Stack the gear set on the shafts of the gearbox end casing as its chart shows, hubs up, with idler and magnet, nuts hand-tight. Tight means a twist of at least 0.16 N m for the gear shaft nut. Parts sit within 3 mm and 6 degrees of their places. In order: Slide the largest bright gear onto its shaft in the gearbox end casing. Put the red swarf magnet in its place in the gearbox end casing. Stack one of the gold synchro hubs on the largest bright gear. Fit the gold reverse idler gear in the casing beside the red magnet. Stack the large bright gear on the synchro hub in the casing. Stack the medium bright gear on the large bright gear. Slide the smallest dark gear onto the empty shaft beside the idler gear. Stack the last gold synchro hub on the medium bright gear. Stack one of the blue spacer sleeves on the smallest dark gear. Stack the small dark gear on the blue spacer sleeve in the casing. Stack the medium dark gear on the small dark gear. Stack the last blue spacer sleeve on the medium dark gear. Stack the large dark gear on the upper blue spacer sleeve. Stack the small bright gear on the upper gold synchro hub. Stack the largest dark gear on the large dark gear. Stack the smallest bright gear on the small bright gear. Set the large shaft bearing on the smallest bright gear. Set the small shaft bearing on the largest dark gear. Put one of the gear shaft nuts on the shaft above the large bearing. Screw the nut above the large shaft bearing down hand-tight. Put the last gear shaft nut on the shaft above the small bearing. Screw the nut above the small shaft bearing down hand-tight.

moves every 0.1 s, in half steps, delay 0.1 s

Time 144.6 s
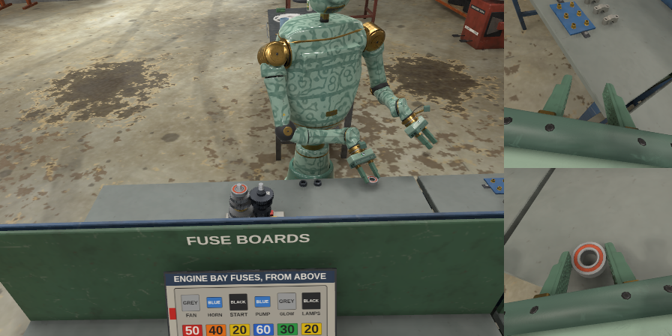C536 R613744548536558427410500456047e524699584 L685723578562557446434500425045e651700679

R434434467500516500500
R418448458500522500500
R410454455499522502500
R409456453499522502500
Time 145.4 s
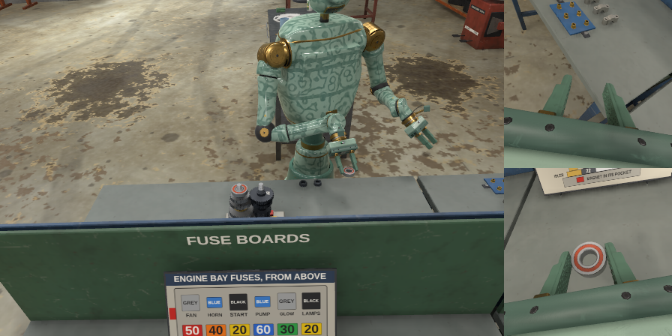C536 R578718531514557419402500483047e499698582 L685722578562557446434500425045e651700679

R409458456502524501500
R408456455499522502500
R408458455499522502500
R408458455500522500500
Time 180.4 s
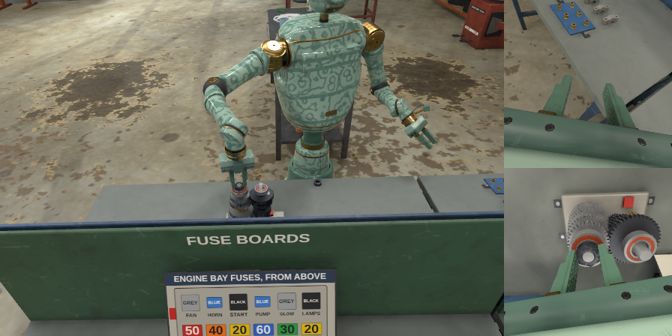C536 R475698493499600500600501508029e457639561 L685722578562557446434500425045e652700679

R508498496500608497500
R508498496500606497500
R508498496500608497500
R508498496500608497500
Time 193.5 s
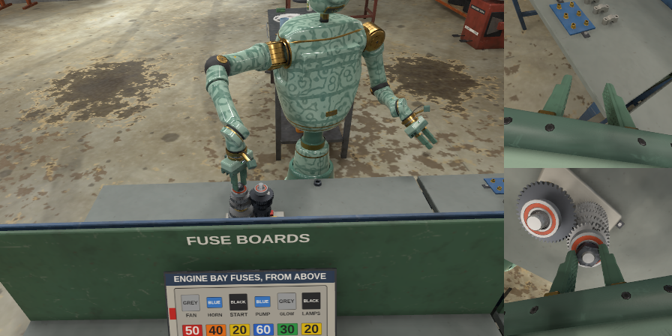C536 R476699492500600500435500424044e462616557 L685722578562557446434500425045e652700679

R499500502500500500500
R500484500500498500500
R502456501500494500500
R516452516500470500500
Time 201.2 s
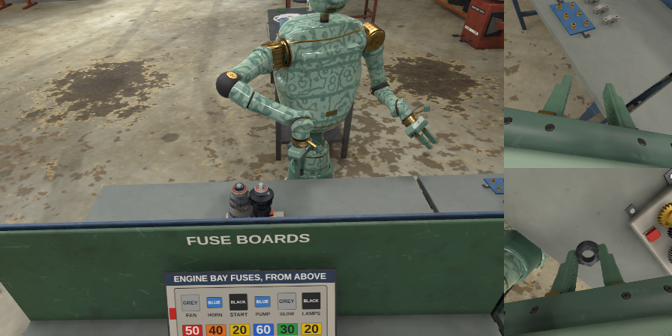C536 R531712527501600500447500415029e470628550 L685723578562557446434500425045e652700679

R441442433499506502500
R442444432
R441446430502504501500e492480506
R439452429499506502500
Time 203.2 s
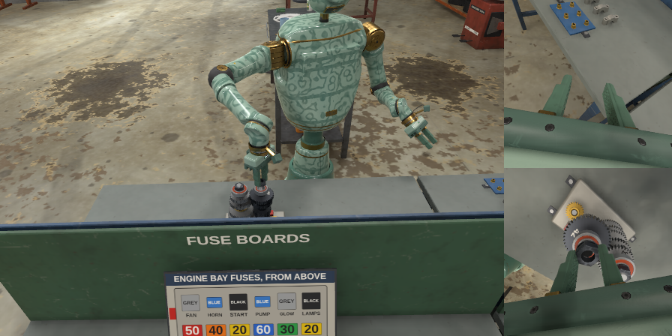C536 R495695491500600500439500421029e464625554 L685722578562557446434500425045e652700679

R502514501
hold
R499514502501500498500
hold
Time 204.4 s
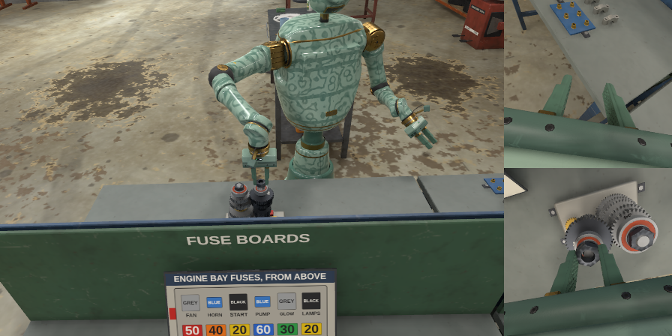C536 R494695491500600500401500513029e465625554 L685722578562557446434500425045e652700679

R503508500501608498500
R503504497500608497500e503490497
R502502494498608499500
R502498494498608499500
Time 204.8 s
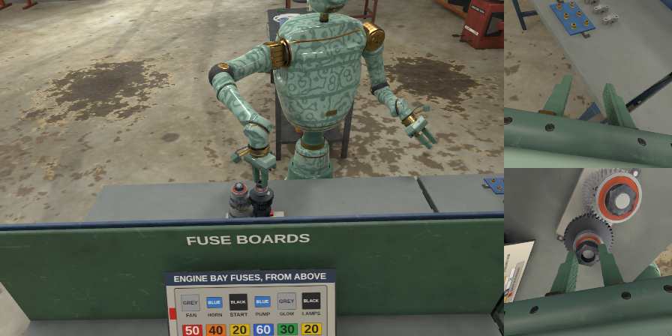C536 R494697492500600501441500581029e465623554 L685722578562557446434500425045e652700679

R502496494498608499500
R502496494498608499500
R502496494498608499500
R502496494498606499500e498502499
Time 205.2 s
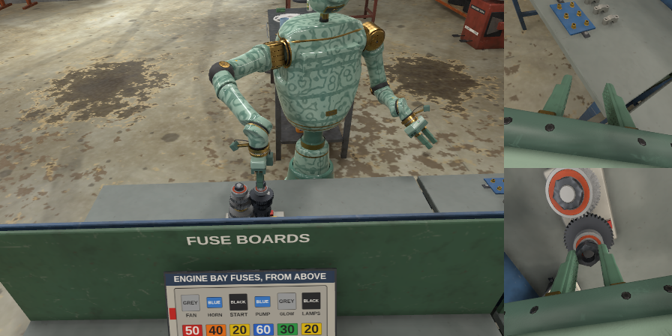C536 R494696492500600501529499596029e466621554 L685722578562557446434500425045e652700679

R504496493498606499500
R504498493498608499500
R504498493497608500500e500500500
R504496493497608500500
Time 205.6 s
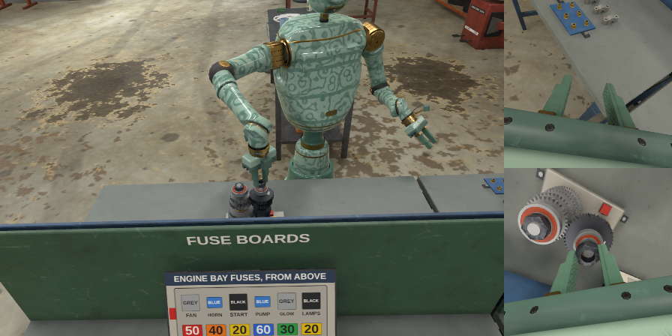C536 R494696492500600501589500545029e466621553 L685722578562557446434500425045e652700679

R502496491498606499500
R502496491498606499500e497502500
R502496491497610500500
R502498491496606499500
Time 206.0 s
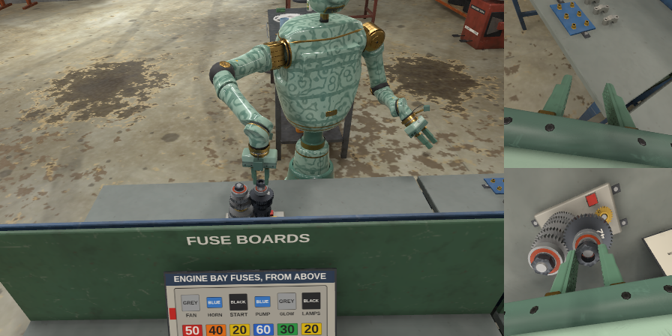C536 R494696492500600502597501476029e466622553 L685722578562557446434500425045e652700679

R502498491496608499500e496500502
R502496491497606500500
R502496491498608499500e497502500
R501496493496608499500
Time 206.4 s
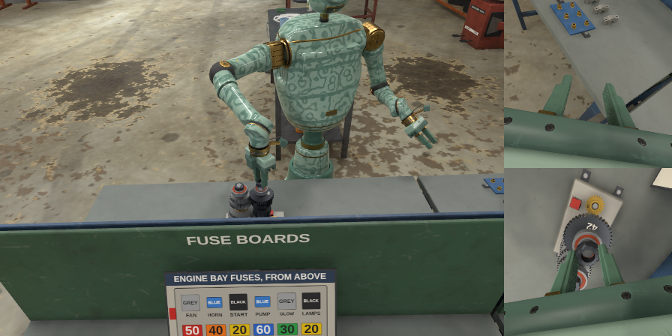C536 R495696492500600502549502413029e466621553 L685722578562557446434500425045e652700679

R499498494497608500500
R499500494498606499500
R500500497498600499500e506482499
R500500500500560500500
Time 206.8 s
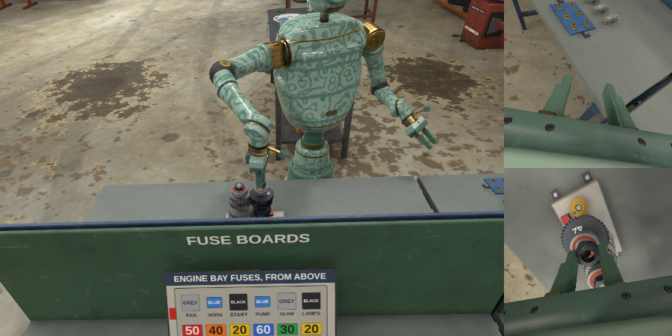C536 R495695491500600500470500405029e466620553 L685723578562557446434500425045e652700679

R499500502
R499500502500502500500
hold
R499500502500500500516
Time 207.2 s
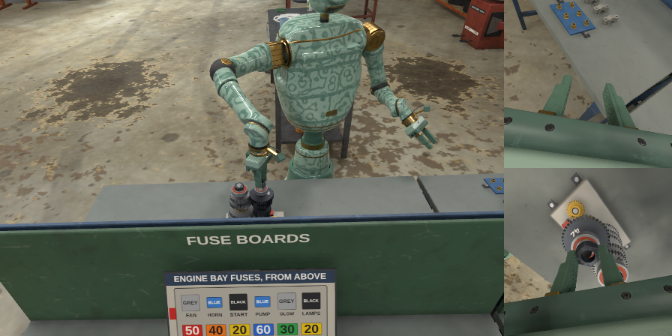C536 R495695491500600500454500411029e467618553 L685722578562557446434500425045e652700679

hold
R500500500
hold
R500498500500492500500
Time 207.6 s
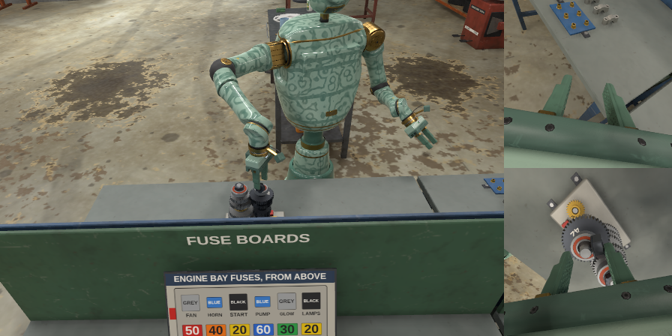C536 R495696491500600500454500411045e467618553 L685722578562557446434500425045e652700679

R500498500500454500500
R500500500499412502500
R502500501499394502500
R500500503500392500500e497508500
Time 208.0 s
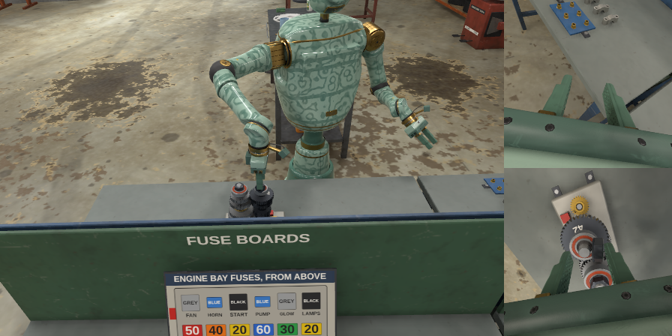C536 R495696491500600500498500400045e466620553 L685722578562557446434500425045e652700679

R499500502500392500500
R500500500500390500500
R502500501500392500500
R502500501500392500500
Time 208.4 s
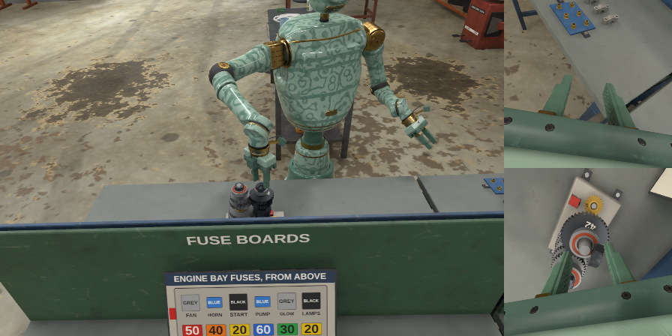C536 R495695491501600500579499439045e465623554 L685723578562557446434500425045e652699679

R499500502499392502500
R500500500499392502500e499502502
R502500501499392502500
R502498501500392500500
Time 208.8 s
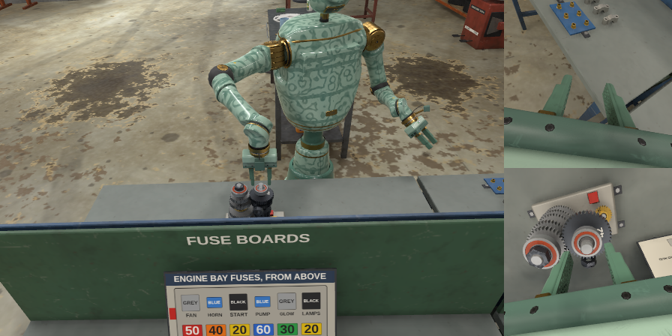C536 R495696491500600500600500508045e465624554 L685722578562557446434500425045e652699679

R500500500500390500500
R500500500500394500500
R499500502499392502500
R500498500499390502500e499504502
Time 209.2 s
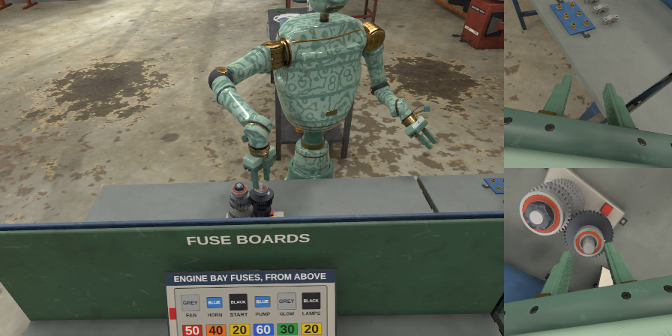C536 R495695491500600500553500585045e464628554 L685722578562557446434500425045e652699679

R502498501499390502500
R502500501500390500500
R499500502500390500500
R500500500498392499500
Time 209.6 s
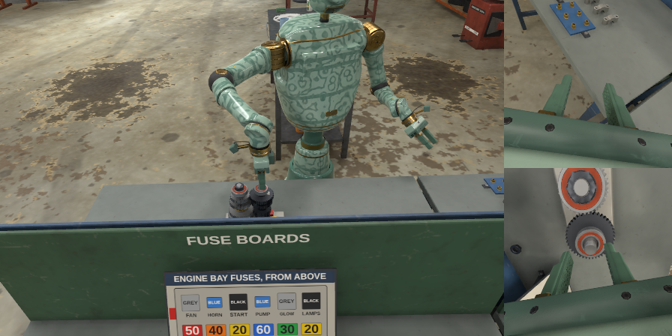C536 R495695491500600500482500598045e464629554 L685722578562557446434500425045e652700679

R500500500497392500500e497500503
R500500500499390502500
R502498501500392500500
R500500503500390500500
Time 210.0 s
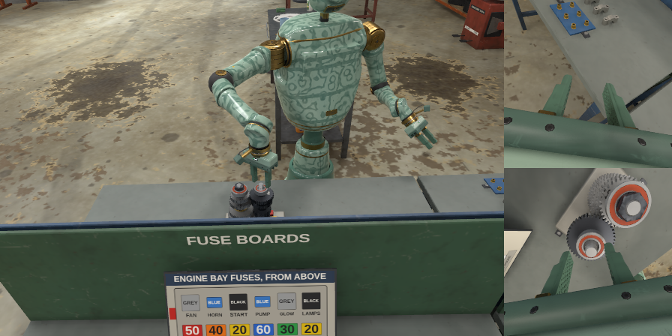C536 R495695491500600500415500552045e464630554 L685722578562557446434500425045e652699679

R499500502497392500500
R500500500498392499500
R500500500500392500500
R502500501499398502500e499502502
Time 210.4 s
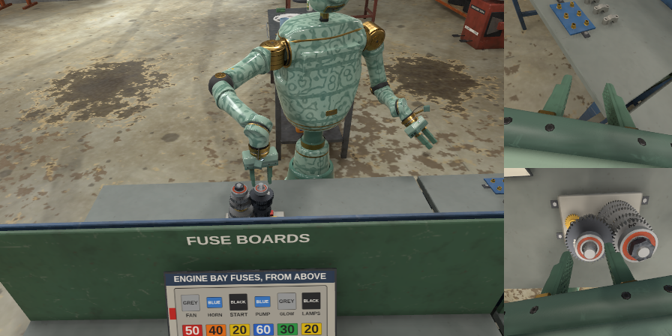C536 R495695491500600500404500472045e464632555 L685722578562557446434500425045e652699680

R502500501498430499500
R499498502500464500500
R497498500500478500500
R500500500500480500500
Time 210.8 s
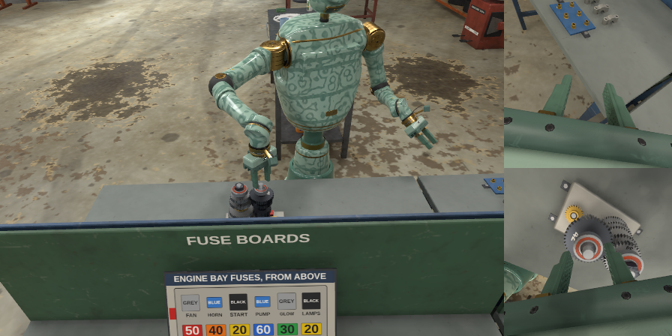C536 R495695491500600500427500432045e464633555 L685722578562557446434500425045e652699679

R500500500500480500500
R502498501500482500500
R502498501500482500500
R502500501500480500500
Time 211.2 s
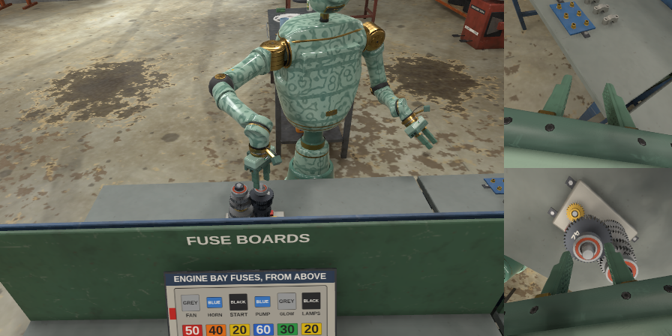C536 R495695491500600500438500421045e464633555 L685722578562557446434500425045e652699679

R502502501500480500500e502528501
R504500501498480499500e503560505
R500502503500484497500e508570506
R495504503500490500500e506550508
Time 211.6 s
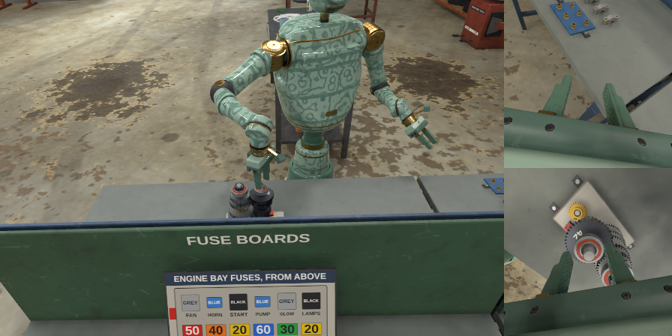C536 R495695491500600500451500413045e464640555 L685723578562557446434500425045e652700679

hold
hold
hold
R500498500
R500498500500500500460
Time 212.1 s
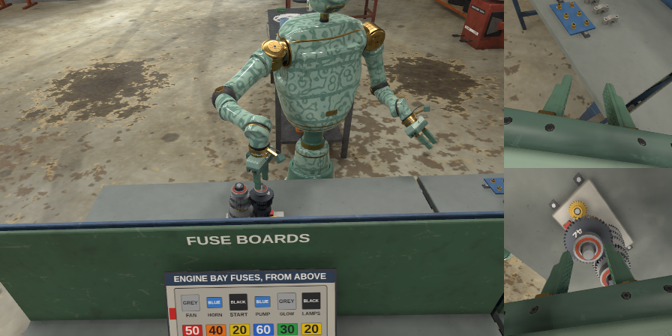C536 R495695491500600499454500411045e465646556 L685723578562557446434500425045e652699679

R500500500500500500460
R500500500500500500460
R499500502500500500484
R499498502500506500500
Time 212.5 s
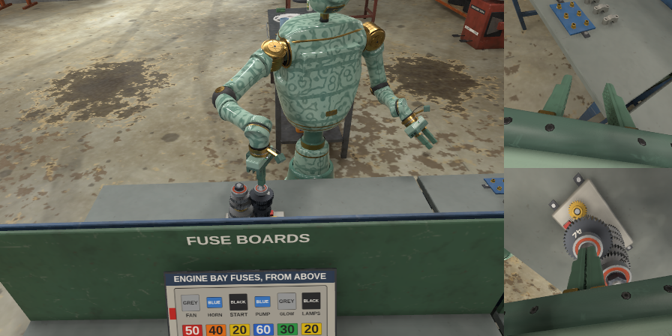C536 R495695491500600500454500411000e465646556 L685722578562557446434500425045e652699679

R500498500501542498500
R502500501503584500500
R500500500502604501500
R500498500502608501500
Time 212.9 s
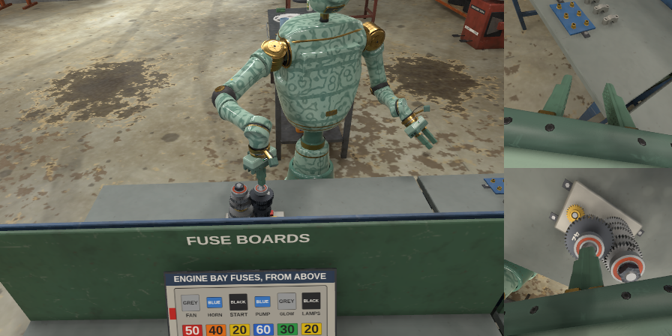C536 R495696491500600500421500439000e465645556 L685722578562557446434500425045e652699679

R502498501503608500500
R500498500500608500500
R500498500500608500500
R500500500503610500500
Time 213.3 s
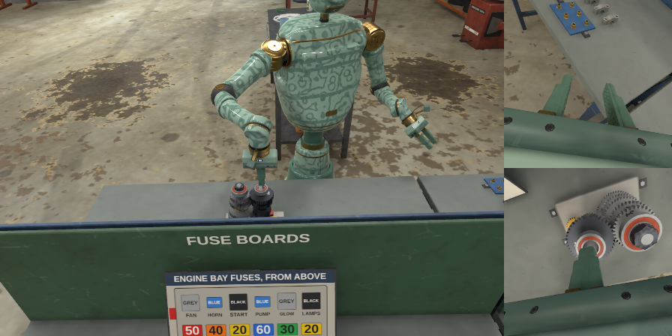C536 R495695491500600500402500518000e465643556 L685722578562557446434500425045e652699679

R500500500503608500500
R500500500502608501500
R499498502502608501500
R499498502502610501500
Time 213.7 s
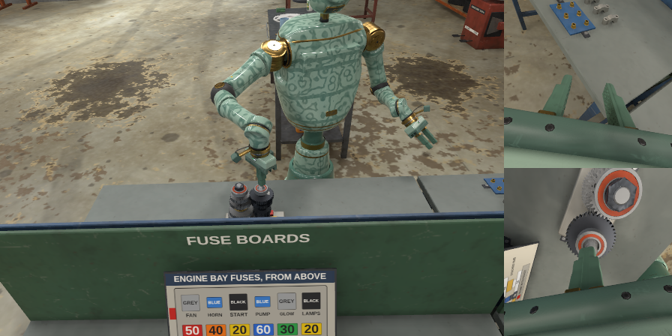C536 R495696491500600500447500585000e464642555 L685722578562557446434500425045e652699679

R500498500502610501500
R500500500501608498500
R500500500501608498500
R500498500502608501500
